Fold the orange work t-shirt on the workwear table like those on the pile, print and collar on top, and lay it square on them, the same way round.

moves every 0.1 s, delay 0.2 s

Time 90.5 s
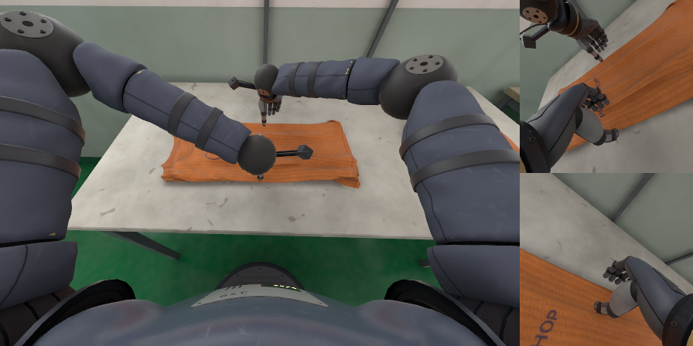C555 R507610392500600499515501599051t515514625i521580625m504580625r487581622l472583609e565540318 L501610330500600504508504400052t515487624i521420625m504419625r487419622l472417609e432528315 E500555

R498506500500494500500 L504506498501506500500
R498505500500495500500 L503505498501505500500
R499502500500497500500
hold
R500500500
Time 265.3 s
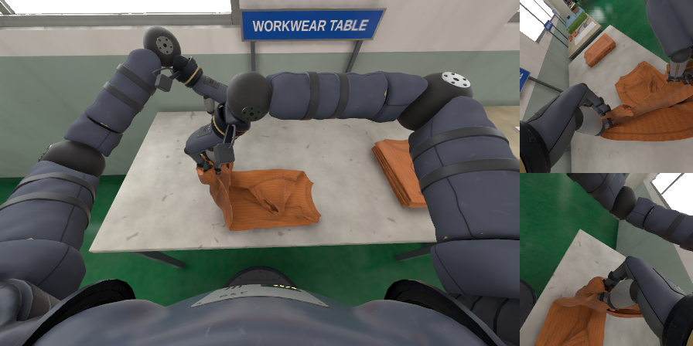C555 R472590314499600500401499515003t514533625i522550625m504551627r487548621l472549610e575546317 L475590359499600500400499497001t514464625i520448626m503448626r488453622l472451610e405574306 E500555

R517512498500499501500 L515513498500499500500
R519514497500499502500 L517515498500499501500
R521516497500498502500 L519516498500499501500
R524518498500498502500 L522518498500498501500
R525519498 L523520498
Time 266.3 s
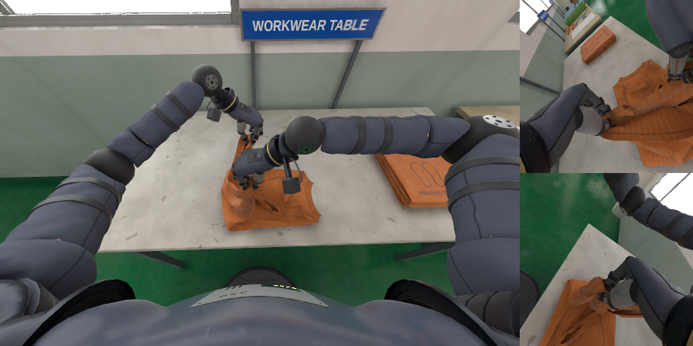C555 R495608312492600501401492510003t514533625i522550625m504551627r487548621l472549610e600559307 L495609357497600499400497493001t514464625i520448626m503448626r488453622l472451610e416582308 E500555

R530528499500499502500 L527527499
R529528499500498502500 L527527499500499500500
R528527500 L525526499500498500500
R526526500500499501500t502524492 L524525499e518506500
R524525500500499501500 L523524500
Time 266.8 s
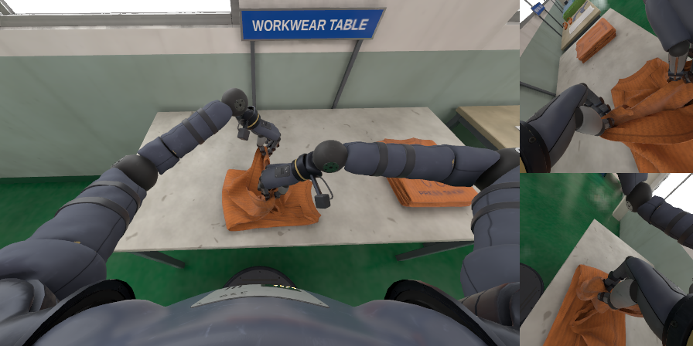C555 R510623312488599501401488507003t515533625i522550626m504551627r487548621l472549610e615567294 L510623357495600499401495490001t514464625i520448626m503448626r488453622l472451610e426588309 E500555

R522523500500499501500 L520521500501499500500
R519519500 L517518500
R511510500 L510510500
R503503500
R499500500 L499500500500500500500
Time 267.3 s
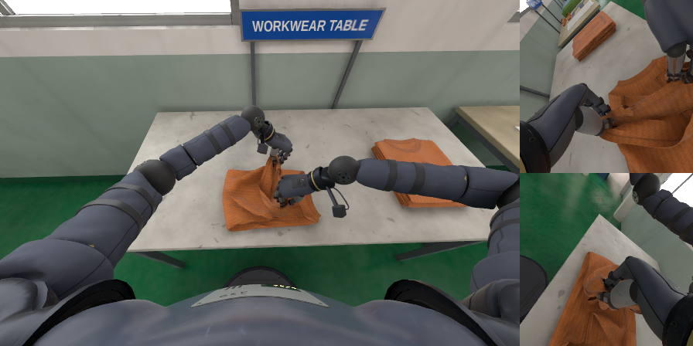C555 R522635312487599500401487506003t515533625i522550626m504551627r487548621l472549610e623570284 L521635357495600499401495489001t514464625i520448626m503448626r488453622l472451610e436592309 E500555

hold
hold
hold
hold
hold
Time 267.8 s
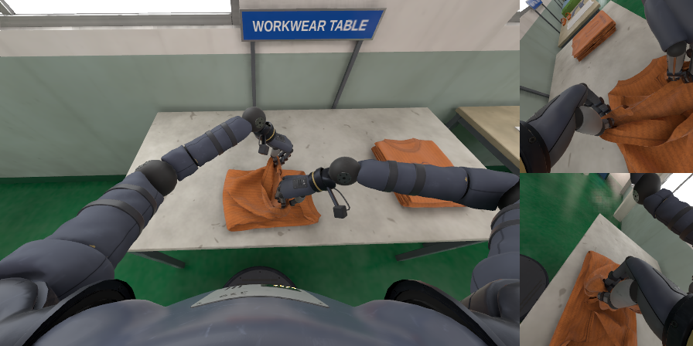C555 R522636312487599500401487506003t515533625i522551626m504551627r487548621l472549610e624571283 L521636357495600499401495489001t514464625i520448626m503448626r488453622l472451610e437592309 E500555

R499499499500500501500
hold
hold
hold
hold
hold
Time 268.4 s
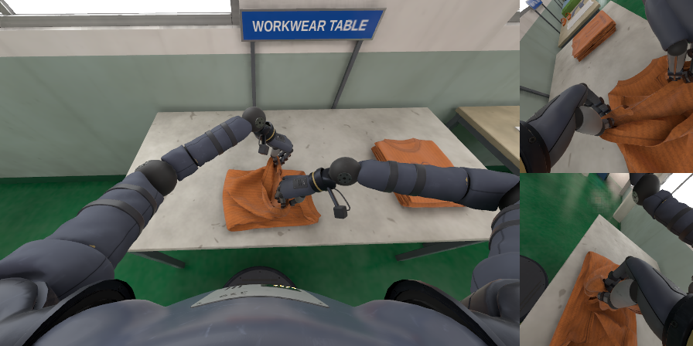C555 R522635311486599501401486506003t515533625i522551626m504551627r487548621l472549610e624571283 L521636357495600500401495489001t514464625i520448626m503448626r488453622l472451610e437592309 E500555

hold
R505504500 L505503500500500501500
R511508500501500501500 L511508500
R516511500501500503500 L515511500
R518513500500500503500 L517512500
R518514500500500503500 L518513501
R518515500500500503500 L518514500500500501500
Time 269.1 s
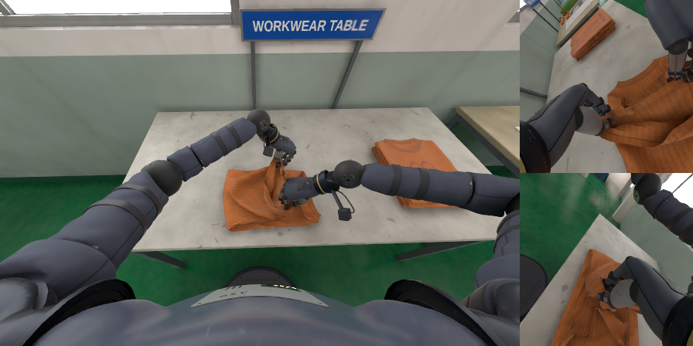C555 R526638311484599501401484506002t515533625i522551626m504551627r487548621l472549610e626571279 L525639357494600499401494489001t514464625i520448626m503448626r488453622l472451610e441593309 E500555

R519515500500500503500 L518515500
R520515500500500503500i498490496 L519515500e520497501
R519515500501500504500 L518515500500500501500e519493503
R518515500501500504500 L517514501e519491503
R516514500500499503500 L516513501e519492501
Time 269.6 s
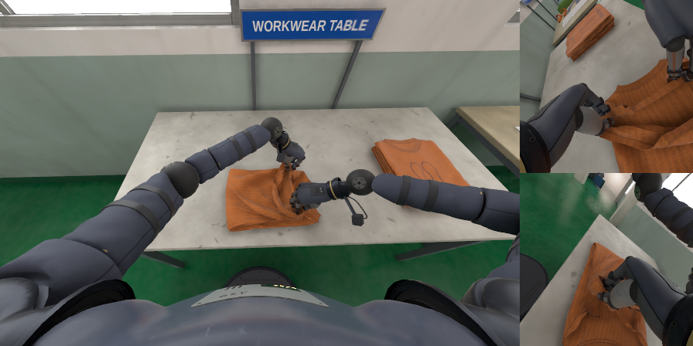C555 R536646311478598501403478506003t515533625i521551626m504551627r487548621l472549610e630574271 L535647357493600499401493489001t514464625i520448626m503448626r488453622l472451610e452593309 E500555

R515513500500499503500 L515512501e519492500
R513512500500500503500 L513511500500499501500e518492500
R512511500501500502500 L511510500e517493499
R510509499501500502500 L509508500e515496499
R508507500500500502500 L507507500e513497499
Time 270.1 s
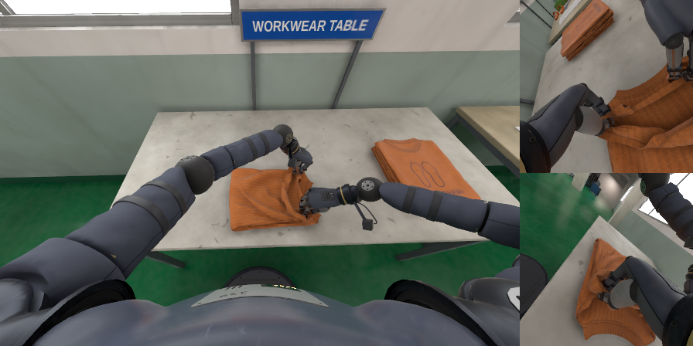C555 R545654312472596502404472506003t514533625i520551626m504551627r487548621l472549610e631577265 L543654357491600499401491489001t514464625i520448626m503448626r488453622l472451610e463589309 E500555

R504504500 L504504500
hold
hold
hold
hold
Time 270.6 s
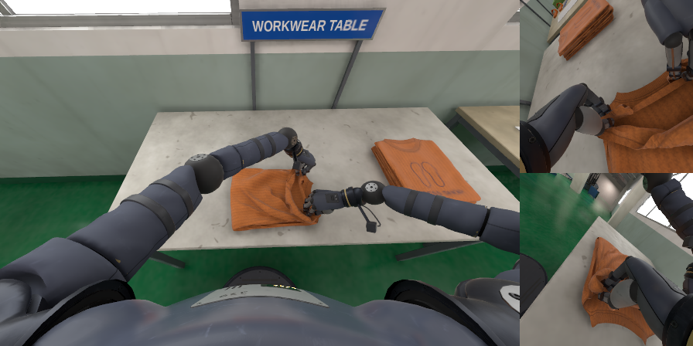C555 R548657312469595502405469505003t514533625i520551626m504551627r487548621l472549610e631578263 L546657357491600499401491488001t514464625i520448626m503448626r488453622l472451610e468587309 E500555

hold
hold
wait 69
R501500500500500497500i500491496m500491495 L501501500
R501501500500500494500t502514495i500498498m500499497r500507502l498506501 L502501500500500499500t502489496i500503498m501498499r499492501l499494501
R502501500500500493500t501496499i501516502m500512500r499518502l498518502 L502501500500501498500t501506499i501487500m501488499r499479502l498482501
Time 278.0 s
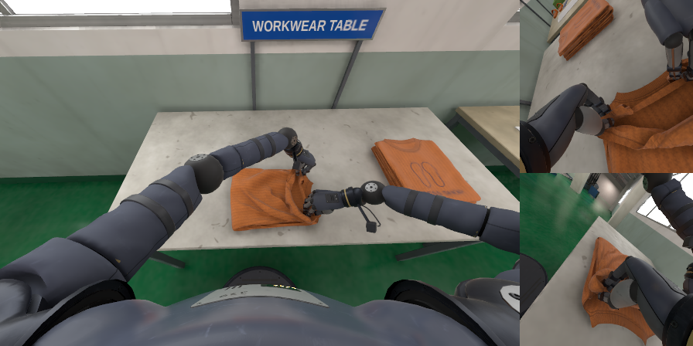C555 R548657312470595502405470505003t514534625i520551626m504551627r487548621l472549610e632578263 L546657357491600499401491488001t514464625i520448626m503448626r488453622l472451610e468587309 E500555

R503501500499500493500t501484499i500525501m501521499r500527501l500526500 L501501500501500498500t501519500i500479500m501477500r499469501l499474500
R503500500499500493500t501481500i500526499m501525500r500519500l502524498 L502501500501500498500t500522501i500474500m500481500r500479500l501476499
R503500500500500493500t500485500m500515499r501508498e500492507 L503501500500500498500i500485499m500486500r501492498
R504501500500500493500t500494500i500507498m500507499r501506499 L504501500500500498500t500506499i500494499r501497498l502493499
R505501500499500494500 L504501500500500498500t500501500
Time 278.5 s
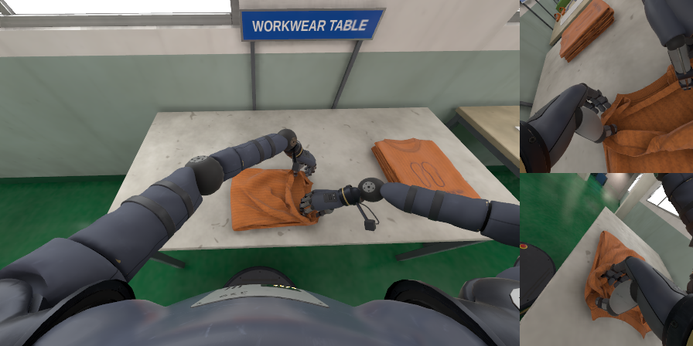C555 R550658311483598501402483505041t515519625i521574626m504575627r487573623l472576610e632575265 L548657357494600500401494489041t515481625i521424626m504426626r487424623l471424610e468588308 E500555

R505501500499500494500 L503501500500500498500
R505501500500500493500i500499500 L503501500501500498500r500499500
R505500501500500493500 L504501500501500498500
R505499500499500493500 L504500500500500498500
R507499500 L505500500e505495499
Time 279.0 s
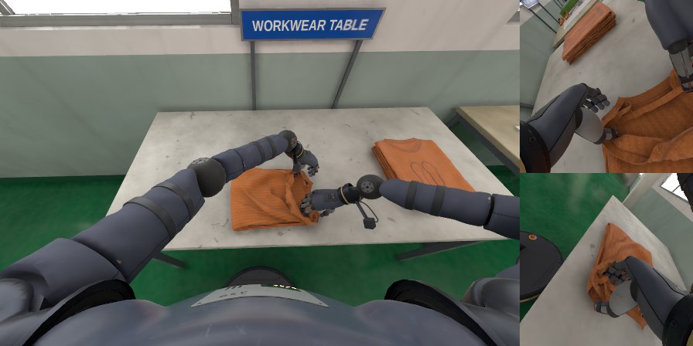C555 R553658312495600500400495506048t515515625i521578625m504578626r488578622l472580609e631572268 L550658357498600500401498489047t515484625i521422625m504422625r487422621l473420609e469589307 E500555

R508500500 L505500500e507494500
R508500500 L505499500e508496499
R508500500 L505499500
R508500501 L505500501
R507499501 L505499500
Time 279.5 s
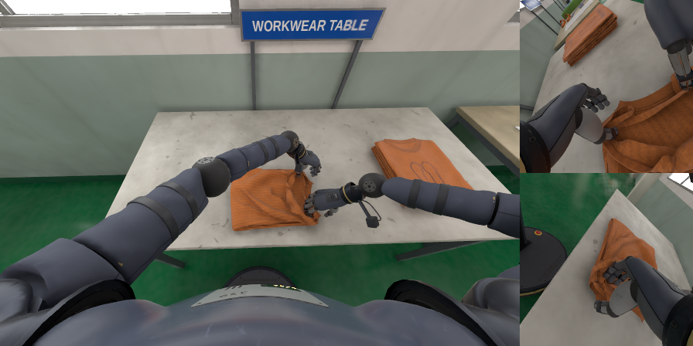C555 R557658312500600500400500506047t515515625i521578625m504578626r488578622l472580609e632571268 L553658357499600500401499489047t515484625i521422625m504422625r487422621l473420609e472588307 E500555

R504491500 L503491500
R501483500 L500482501501499500500
R498476501 L496476501500498500500
R497473501 L493474502500497500500
R495472502 L490472504500497500500
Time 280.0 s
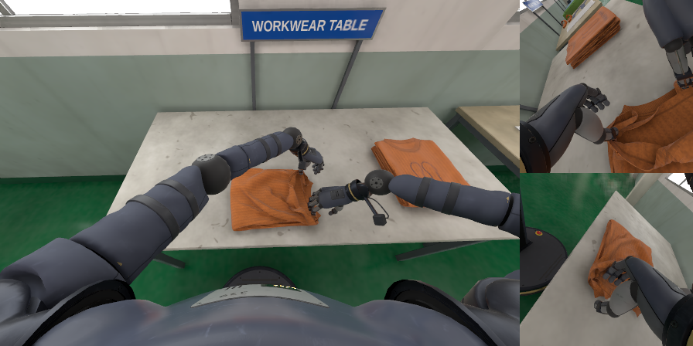C555 R559653312500600500400500506047t515515625i521578625m504578626r488578622l472580609e633569265 L554653358499600500401499488047t515484625i521422625m504422625r487422621l473420609e472586307 E500555

R495472503 L488472504500497500500e477486512
R493473505 L486473505e477485511
R492476505e500492504 L484476506499498500500
R492480504500500500500 L483481506499497500500
R493485504 L486485505
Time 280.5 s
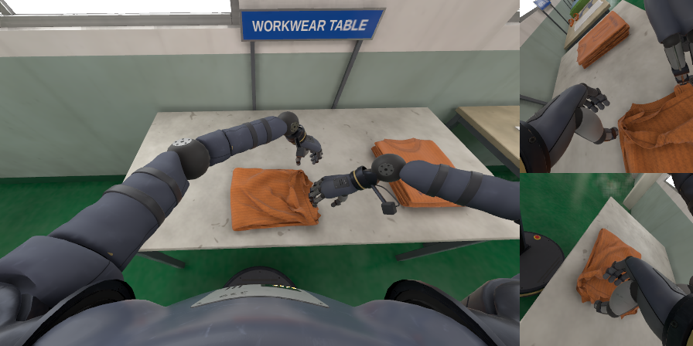C555 R557638314500600500400500506047t515515625i521577625m504578626r488578622l472580609e635564264 L548638360499600501401499483047t515484625i521422625m504422625r487422621l473419609e460579314 E500555

R496492502 L492492503
L498497501500500500500
hold
R500500500
hold
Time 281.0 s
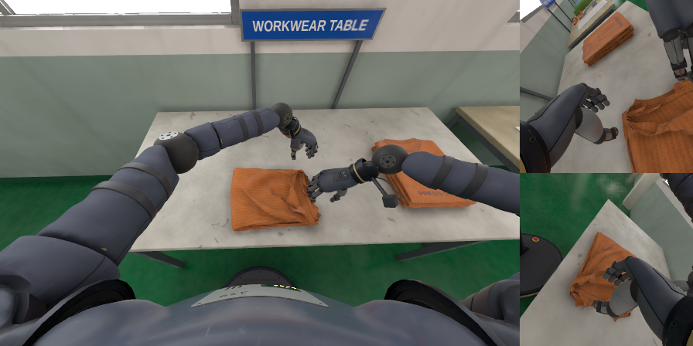C555 R555633315500600500400500506047t515515625i521578625m504578626r488578622l472580609e634562266 L543633362500600500402500480047t515484625i521422625m504422625r487422621l473419609e454576316 E500555

hold
L499501500
hold
hold
hold
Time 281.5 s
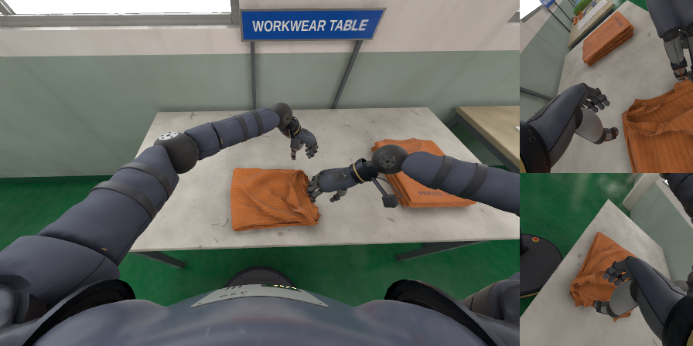C555 R555633315500600500400500506047t515515625i521578625m504578626r488578622l472580609e634562266 L543633362499600500402499480047t515484625i521422625m504422625r487422621l473419609e454576316 E500555

R500498504500501500500t500492500i500508500m500508500r500509500l500509500 L493498500500496500500t500508500i500492500m500492500r500492500l500492500
R500497508500502500500t500489500i500512500m500511500r500512500l501510500 L486497500500492500500t500512500i500489500m500488500r500488500l500491500
R500496511500503499500l501507500 L481496500500491500500i500490500
R499496512500503499500 L480495500500490500500l500497499
R499495514500504500500l500501500 L480495501500488500500l500498499
R499495515500504500500m500501500l500502499 L479495501500487500500
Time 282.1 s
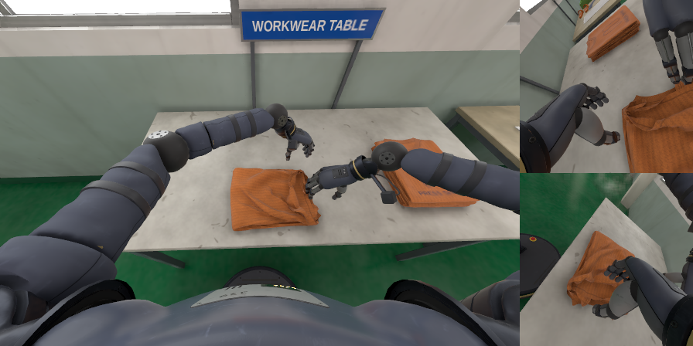C555 R555632318500600500400500508067t515506625i521588626m504588626r488589622l473590609e634562267 L538632362499600500404499471067t515494625i521412625m504412625r487412621l472410609e447576316 E500555

R499495516500504500500 L478495500499486500500
R497495518500504500500 L476495500499485500500e475492499
R496495520500504499500 L476495500500485500500
R496494521500505499500 L476494501500484500500
R495494522500505500500 L476494501499484500500
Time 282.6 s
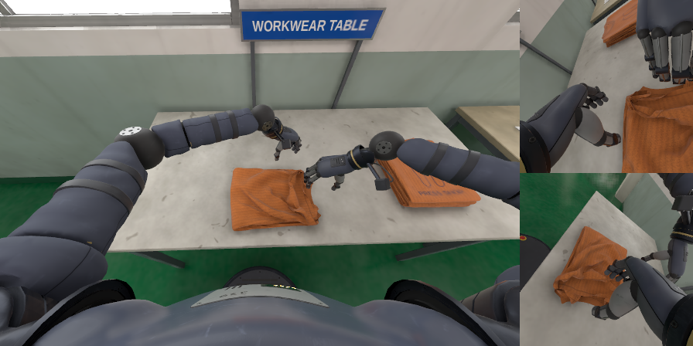C555 R554629327500600499401500516070t515504625i521589625m504589626r488590622l473588609e632563272 L526630362500600499414499448071t515496625i521411625m504411625r487410621l473412609e434573316 E500555

R495495523500505500500 L476495501499483500500
R493495524500505499500e490496518 L477495500499482500500
R492495526501505499500 L478495500500482501500
R491495527501505500500 L478495501500482501500
R490496527500505500500 L479495501499482500500e489497497
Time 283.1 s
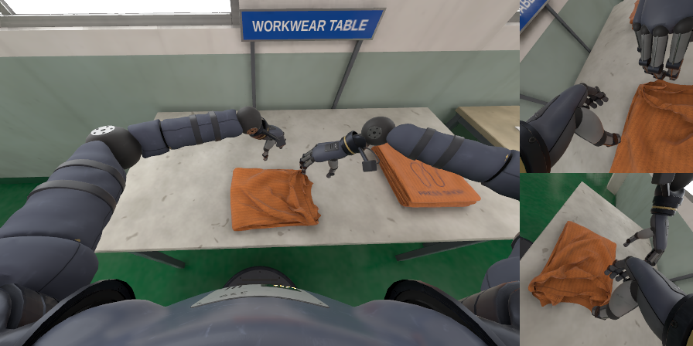C555 R551627339501600499403502525070t515504625i521589625m504589626r488590622l474588609e627562280 L513627363500600499435499424071t515496625i521411625m504411625r487410621l473412609e423571314 E500555

R489495529500506500500 L480496500499482500500e491496498
R488495530500506499500 L481496500499482501500
R488496530500505499500 L482496501500482501500
R487496530501505500500 L484496501500483500500
R486496530501505500500 L485497500499483500500
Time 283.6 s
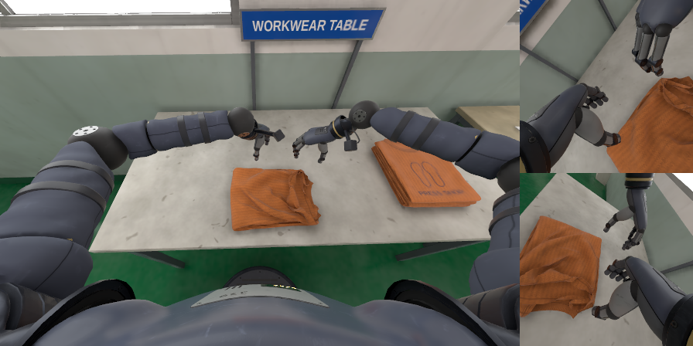C555 R546624355502600498406502535070t515504625i521589625m504589626r488590622l474588609e619562291 L502624363500600498464498407071t515496625i521411625m504411625r487410621l473412609e417570313 E500555

R485496530500505499500 L486497500499483501500
R485497530500505499500e476497520 L488497500500483501500
R485497530501505500500e475496520 L490497500500484500500
R485497529501505500500 L490497500499485500500
R485498528500504500500 L491498500499485501500
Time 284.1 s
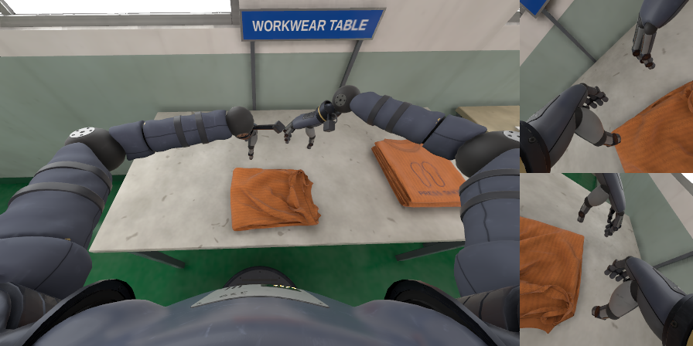C555 R538622371503600498410503543070t515504625i521589625m504589626r488590622l474588609e607563302 L494622363500600498496498400071t515496625i521411625m504411625r487410621l473412609e416570312 E500555

R485498527500504500500 L493498500500486501500
R485498526501504499500 L494498500500487500500e504497502
R486498525501504499500 L494498500500488500500
R486498523501503500500 L495498500500489500500
R488499520500503500500 L497499500499490500500
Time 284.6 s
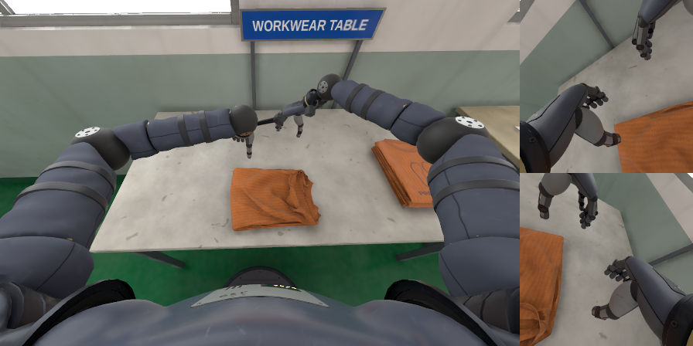C555 R530621386503600498414504550070t515504625i521589625m504589626r488590622l474588609e592563311 L490621363501600497524497403071t515496625i521411625m504411625r487410621l473412609e418570313 E500555

R490499517 L498499500499492501500
R494499510501501500500 L499500500500495501500
R498500503501501500500
hold
hold
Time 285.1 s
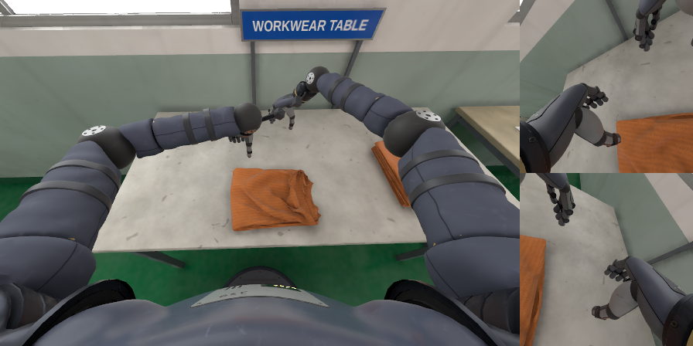C555 R524621396503600498416504554070t515504625i521589625m504589626r488590622l474588609e579563316 L488621364501600497539497408071t515496625i521411625m504411625r487410621l473412609e421571314 E500555

hold
hold
B500500502
B500500506
B500500512
B500500519
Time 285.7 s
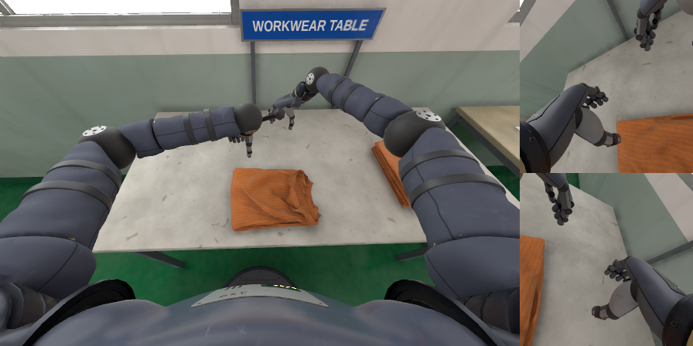C555 R524621396503600498416504555070t515504625i521589625m504589626r488590622l474588609e579563316 L488621364501600497539497408071t515496625i521411625m504411625r487410621l473412609e421571314 E500555

B500500526
R498499500 L498500500 B500500533
R498499500 B500500539
B500500544
L499499499 B500500549
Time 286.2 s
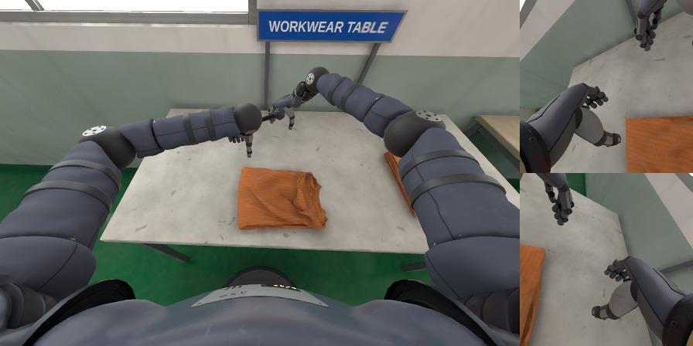C555 R524621396503600498416503555070t515504625i521589625m504589626r488590622l474588609e579563316 L488621364501600497539497408071t515496625i521411625m504411625r487410621l473412609e421571314 E500555

R499500500 B500500554
L499500500 B500500559
L499500500 B500500564
B500500568
R499499499 B500500572
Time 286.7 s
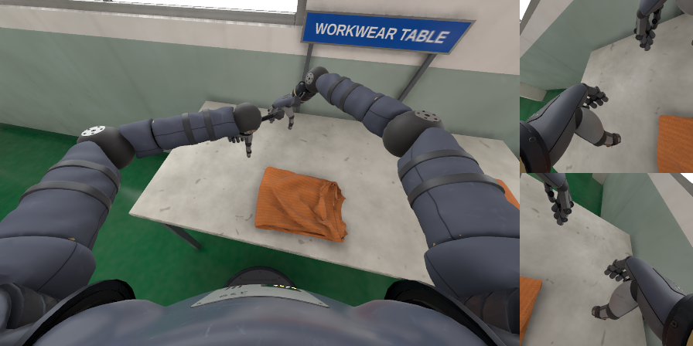C555 R524621397503600498416503555070t515504625i521589625m504589626r488590622l474588609e578563316 L487620364501600497539497408071t515496625i521411625m504411625r487410621l473412609e420571314 E500555

R499499499500499500500 B500500575
B500500578
B500500580
B500500582
L499500499 B500500584
